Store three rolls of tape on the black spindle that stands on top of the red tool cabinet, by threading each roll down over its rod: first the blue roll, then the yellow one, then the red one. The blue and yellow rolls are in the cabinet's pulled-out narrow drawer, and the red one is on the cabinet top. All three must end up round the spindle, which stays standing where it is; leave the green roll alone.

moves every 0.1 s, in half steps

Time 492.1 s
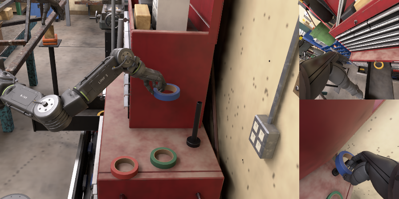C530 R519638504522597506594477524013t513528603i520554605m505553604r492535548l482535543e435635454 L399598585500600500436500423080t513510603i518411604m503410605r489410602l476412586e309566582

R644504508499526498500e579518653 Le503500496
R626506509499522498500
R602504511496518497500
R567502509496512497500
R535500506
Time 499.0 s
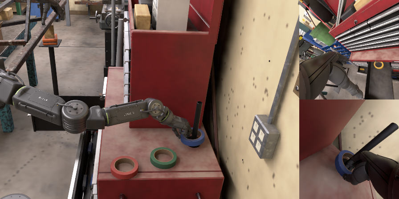C530 R547690506523597502597477508012t513528604i520553605m506552605r492536547l482535543e444652475 L399598585500600500436500423080t513510603i518411604m503410605r489410602l476412586e309565581

R501510497
R499512498
R497514499
R496512500t501512496i499494498m499493497
Rt500504499i500498499m500498499
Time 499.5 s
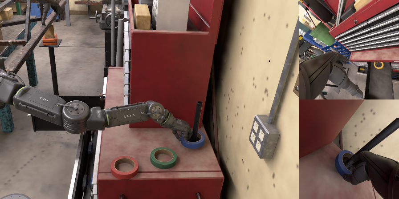C530 R548693505523597502597477508012t513528604i520553605m506552605r492536547l482535543e444654476 L399598585500600500436500423080t513510603i518411604m503410605r489410602l476412586e309565581

R493502499t500499500i500501500m500501500
Rt500499500i500501500m500501500
Rt500498500i500502500m500502500
Rt500498500i500502500m500502500
R496496500t500497500i500502500
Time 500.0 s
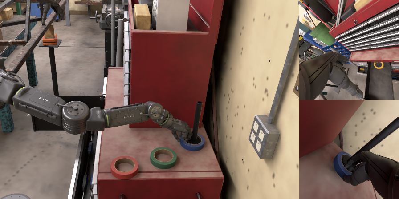C530 R547694505523597502597477508018t512525604i520556605m506556606r492536547l482535543e444654476 L399598585500600500436500423080t513510603i518411604m503410605r489410602l476412586e309565581

Rt500498500i500501500
Rr500500501l500499502
R496482500
R493456499
R473434497t500496500i500504500m499504499r500500503l501499502
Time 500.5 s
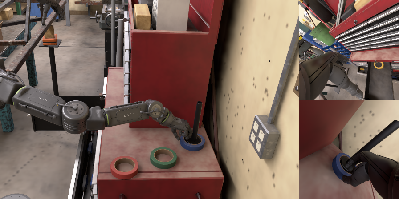C530 R547692505523597502597477508020t512523604i520556605m506556606r492536548l481534544e444653475 L399598585500600500436500423080t513510603i518411604m503410605r489410602l476412586e309565581

R437430493t500495500l501499503
R400440496499496498500r500499503l500500503
R371454502499486498500m500501500r500497504l500500503
R354468512500472500500r500498503
R347478520501462502500r500499503e427388403
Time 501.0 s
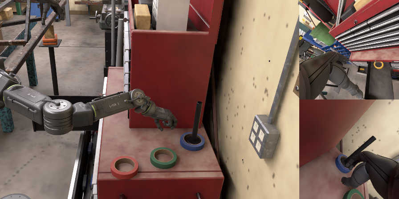C530 R526680505525597503595474516029t512519604i520560605m506560605r492533553l482533548e435640455 L399598584500600500436500423080t513510603i518411604m503410605r489410602l476412586e309565581

R345484525501456502500l500500501
R345488525502454504500
R344488524504452503500r500500501
R346486523504452503500
R346486523503452501500l501500501
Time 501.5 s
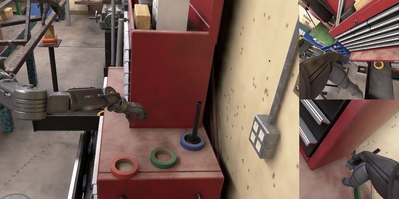C530 R496677511523596512585474545029t512519604i520560605m506560605r492533555l482533549e420620442 L399598585500600500436500423080t513510603i518411604m503410605r489410602l476412586e309566582

R348486526501452502500
R356492540503458501500
R367502561504470500500
R389514585509490500500
R415524611511512499500
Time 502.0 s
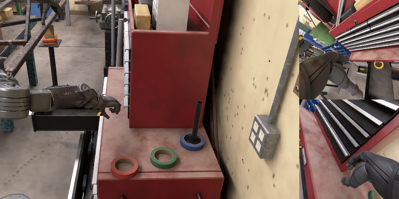C530 R470677521521596519574472561029t512519604i520560605m506560605r492533555l482533550e410616436 L399598585500600500436500423080t513510603i518411604m503410605r489410602l476412586e310566582

R439514629512524498500
R453494640511522499500
R460468640509514500500
R464446634505504502500
R465430628502496504500
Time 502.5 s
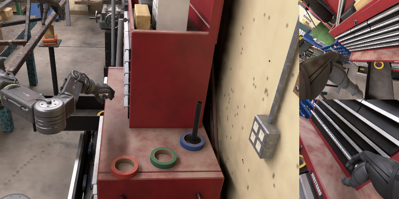C530 R461674549523595522580469551029t512519604i520560605m506560605r492533555l482533550e431635449 L399598585500600500436500423080t513510603i518411604m503410605r489410602l476412586e310566581

R467422623501492506500
R464426622501490506500e572542636
R457434626502490508500e562500639
R442452627501492506500e550454637 Le501500502
R426476623501496506500e534416634
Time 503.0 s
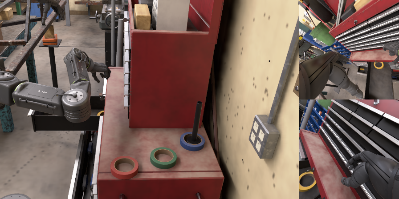C530 R453661575516596524579473556029t512519604i520560605m506560605r492533555l482533550e445641476 L399598585500600500436500423080t513510603i518411604m503410605r489410602l476412586e309566581

R411510608502502504500e519398626
R402540588502508504500e503392626
R400568566503510501500e489398627
R400588550503512501500e477406633
R401600540504512503500e464420643
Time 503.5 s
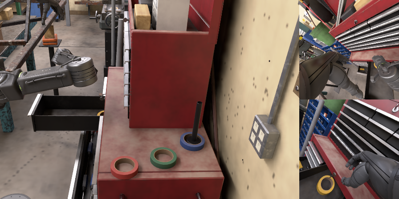C530 R433672592516596524582473551029t512519604i520560605m506560605r492533555l482533550e446621503 L399598585500600500436500423080t513510603i518411604m503410605r489410602l476412586e310566581

R407608535502514504500e450436655
R423618531502512504500e444460652
R449628523e449500635
R482636517501504502500e471542598
R515638510e498582556
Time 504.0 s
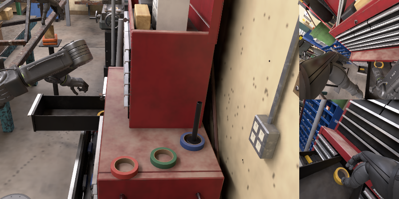C530 R422695597516596524585474545029t512519604i520560605m506560605r492533555l482533550e437615531 L399598585500600500436500423080t513510603i518411604m503410605r489410602l476412586e310566581

R540636506e513600525
R556632502
R557618501e519604489
R552596499e519594481
R538566499e514572479
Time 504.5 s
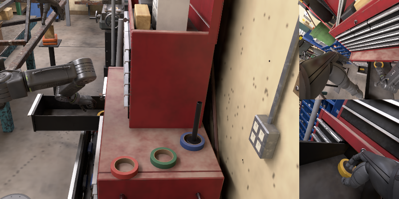C530 R432722598516596524586475545029t512519604i520560605m506560605r492533555l482533550e440635534 L399598585500600500436500423080t513510603i518411604m503410605r489410602l476412586e310566581

R522534499e509540484
Re504520491
hold
hold
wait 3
R499500498
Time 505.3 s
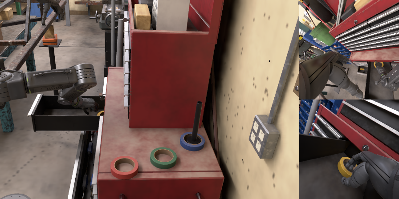C530 R434725598516596524586475545029t512519604i520560605m506560605r492533555l482533550e441640531 L399598585500600500436500423080t513510603i518411604m503410605r489410602l476412586e310566581

R500500500
hold
hold
hold
R514508501e505514488
R532520505e507532480
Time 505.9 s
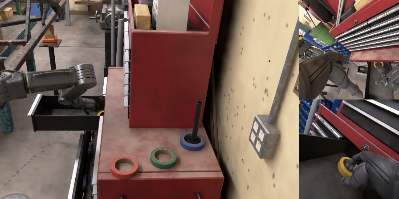C530 R435725598516596524586475545029t512519604i520560605m506560605r492533555l482533550e441640531 L399598585500600500436500423080t513510603i518411604m503410605r489410602l476412586e310566581

R547526506e511544469
R550528504e510546467
R540526503e506540474
R528524501t500502500i500497500m500498500e503536480
R516524500i500498500m500499500e499536489
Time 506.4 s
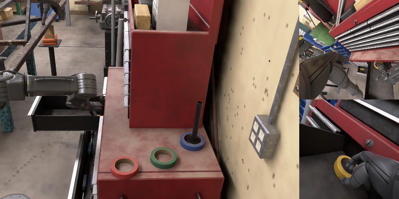C530 R444731600515596524586475545028t512519604i520560605m506560605r492533555l482533550e443648525 L399598585500600500436500423080t513510603i518411604m503410605r489410602l476412586e310566581

R509524500t501508499i500496499m500496499r500501499l500500499e498532492
Rt500500501i500499500m499500500r500501500l500499500e498522496
Rt501505499i500496499m500497499
R497502499t501511497i499493499m500494499r500500498l500500498
Rl501500498
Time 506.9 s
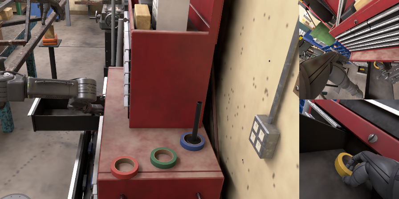C530 R445735600516596524586475545017t513525603i520554605m505556604r492534555l482533550e443652524 L399598585500600500436500423080t513510603i518411604m503410605r489410602l476412586e310566581

Rt501512496i499494498m500494498
Rt501511497i499493498m499495498r500500498l501500498
Rt500509497r500500498
Rt500507498i500495499m500497499r500500498l500500498
Rr500500498l500500498
Rr500500498
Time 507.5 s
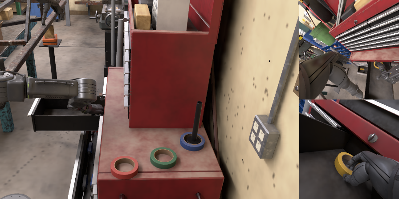C530 R445735600516596524586475545013t513528603i520553605m506554604r492534550l483533545e443653524 L399598585500600500436500423080t513510603i518411604m503410605r489410602l476412586e310566581

Rm499496499r500500498l500500498
hold
R488490500
R472478499i499494499m500496499r499501499l500501499
R445464496
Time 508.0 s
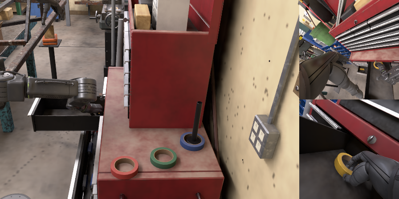C530 R443733600516596525586475545013t513527603i519553605m505553604r492534548l482533544e443652524 L399598585500600500436500423080t513510603i518411604m503410605r489410602l476412586e310566581

R412454493
R386446492t501509498i500493498m500495498r500501499l500501499e487480539
R369438494500500500500t501511497m500494497e464414597
R382420492498496501500t502513496i499492497m500493497r500501499e454364607
R406400490495486503500t502514495r500501499l500501500e461348574
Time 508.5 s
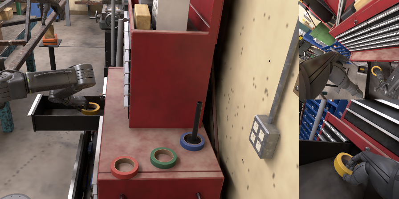C530 R420721598514596525585475546012t513527603i520552605m506553604r492535547l482535543e439642535 L399598585500600500436500423080t513510603i518411604m503410605r489410602l476412586e310566581

R439380488489478506500t502515495i499491497m499493497e482360510
R465366490487468509500e504368452
R483356493486464512500e508372423
R491350496485460515500e514390397
R494358489483464519500e515414385
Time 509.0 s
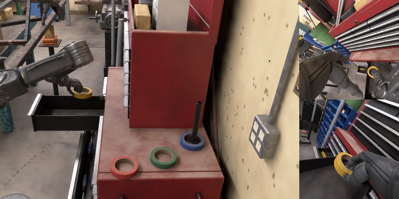C530 R414694597503598518574486566012t513527603i520552605m505553604r492536547l482535543e438615529 L399598584500600500436500423080t513510603i518411604m503410605r489410602l476412586e310566581

R496374475478470523500
R500396459476480527500
R507414442475488530500e511474391
R521434422481492524500e520506378
R544452401494496510500
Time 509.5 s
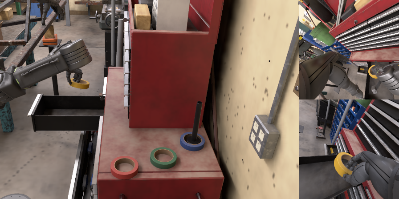C530 R415676588486599503567507574012t513527603i520552605m505553604r492536547l482535543e441606506 L399598585500600500436500423080t513510603i518411604m503410605r489410602l476412586e310566581

R563466386506498499500e520568327
R574476377513502491500e507592316
R578478375516502487500e487614313
R576480376515502485500e466632318
R576480376516502484500
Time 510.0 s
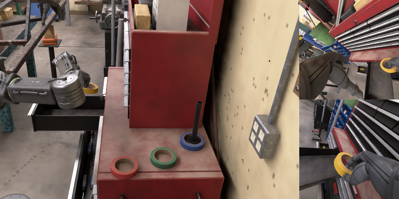C530 R431670562491599512566497575012t513527603i520552605m505553604r492536547l482535543e441624469 L399598584500600500436500423080t513510603i518411604m503410605r489410602l476412586e310566581

R575480375515504485500
R576478372515504482500e397652362
R573476371515504482500e386640387
R570476370516502484500e378622407
R569474369515502485500e381602428
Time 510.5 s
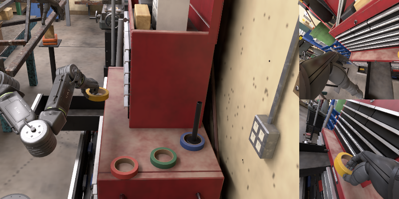C530 R447666537501597524566482572012t513527603i520552605m505553604r492536547l482535543e422653442 L399598584500600500436500423080t513510603i518411604m503410605r489410602l476412586e309566582

R569472367515504485500e382578439
R567470368515504485500e394556453
R568470370516504484500e409544468
R571466372516504484500t503515495i498491497e430540481
R580462379511506487500
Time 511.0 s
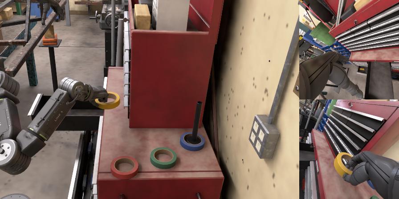C530 R461659511511593534565467568012t513527604i520552605m505552604r492536547l482535543e402665433 L399598585500600500436500423080t513510603i518411604m503410605r489410602l476412586e310566582

R590458389501508497500e498472488
R601454401492512507500e529420486
R611448416485516515500e550390491
R619446435484520516500e567380506
R628448455484522513500
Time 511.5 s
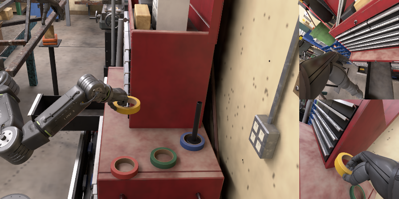C530 R483650493507596527573476564012t514527604i519552605m505552604r492536547l482535543e407652431 L399598584500600500436500423080t513510603i518411604m503410605r489410602l476412586e310566582

R634456479490524508500
R639462499496526500500
R640468515500530496500
R639472524502530492500
R638476532502530492500
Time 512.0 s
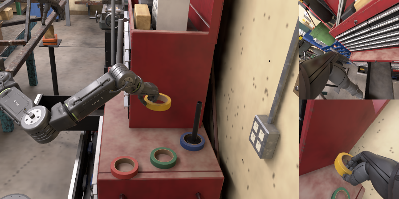C530 R512644494510597524584479550012t514527604i519552605m505552604r492536547l482535543e425640443 L399598585500600500436500423080t513510603i518411604m503410605r489410602l476412586e309566582

R637476534502530492500
R637476534501530490500
R635478534503530489500
R621480530501526490500
R598484524502522492500
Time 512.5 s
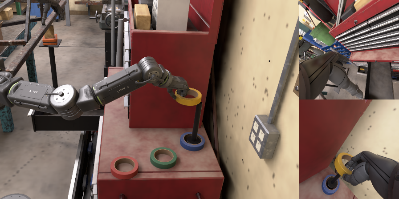C530 R539639501519595523590474534012t514527604i519552605m505552604r492536547l482535543e441632466 L399598585500600500436500423080t513510603i518411604m503410605r489410602l476412586e309566582

R566488516502516495500t501514496m500494498
R534492509500510496500
hold
hold
hold
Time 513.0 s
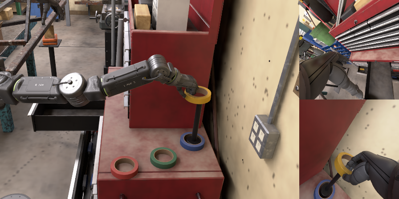C530 R546638502522595522592472529012t513527604i519552605m506552604r492536547l482535543e445627479 L399598584500600500436500423080t513510603i518411604m503410605r489410602l476412586e309566582

hold
hold
hold
R494496501
R491496500
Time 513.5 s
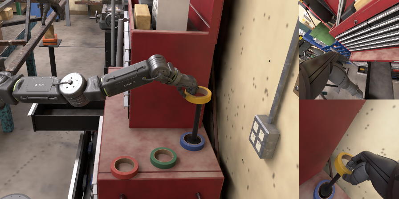C530 R546639502522595522592472529012t513527604i519552605m506552604r492536547l482535543e445627479 L399598585500600500436500423080t513510603i518411604m503410605r489410602l476412586e309566582

hold
hold
hold
hold
R489526497
R481556494e487532443
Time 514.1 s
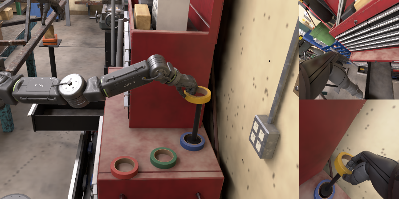C530 R546639503522595522592472529012t513527604i519552605m506552604r492536547l482535543e445628477 L399598585500600500436500423080t513510603i518411604m503410605r489410602l476412586e309566582

R482590492
R485612494
R491626496
R494628501
R496620502
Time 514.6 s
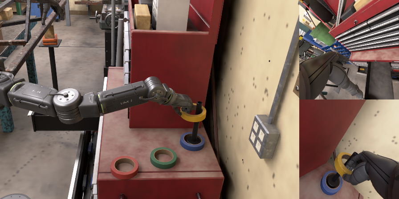C530 R544661502522595522592472529012t513527604i519551605m506552604r492536547l482535543e442637466 L399598584500600500436500423080t513510603i518411604m503410605r489410602l476412586e309566582

R501608502
R505594502
R507582505
R505568504
R502556504
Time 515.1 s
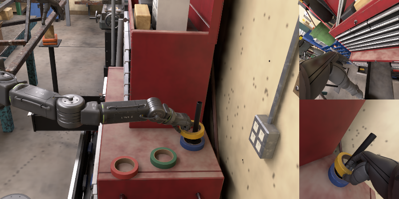C530 R546681503522595522592472529012t513527604i519551605m506552604r492536547l482535543e442642468 L399598585500600500436500423080t513510603i518411604m503410605r489410602l476412586e309566582

R498548501
R496540500t500509497i499495498m499496498
R493526499t500503499i500498499m500499499
R493512499t500499500i500501500m500501500
R493502499t500499500i500501500
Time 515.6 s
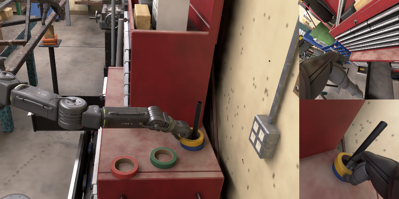C530 R546689502522595522592472529014t513526604i519553605m506553605r492536547l482535543e443645470 L399598585500600500436500423080t513510603i518411604m503410605r489410602l476412586e309566582

Rt500498500i500502500m500502500
Rt500498500i500502500m500502500
hold
hold
Rt500499500i500501500r500500501l500500502
R496482500t500499500m500501500r500498505l501498504
